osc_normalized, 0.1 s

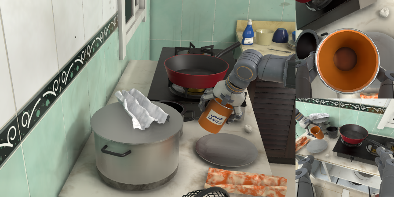R 587 -190 348, 50 75 -45, 86 -50 12, 126, tips 0 -75 146, 12 74 147, -12 74 147. L 600 273 139, 53 -16 -83, -79 -46 -41, 68, tips 0 46 145, 12 -39 147, -12 -39 146. Camera -91 1084 668, 72 -56 -42, -61 -79 0

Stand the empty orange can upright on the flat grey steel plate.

[0.000, 0.000, 0.000, 0.000, 0.000, 0.000, -1.00, 0.000, 0.000, 0.000, 0.000, 0.000, 0.000, 0.000, 0.000, 0.000, -0.054, -0.020, -0.075, -0.100, 0.087, 0.055, 0.16, 0.000, 0.000, 0.000, 0.000, 0.000, 0.000, 0.000, 0.000, 0.000]
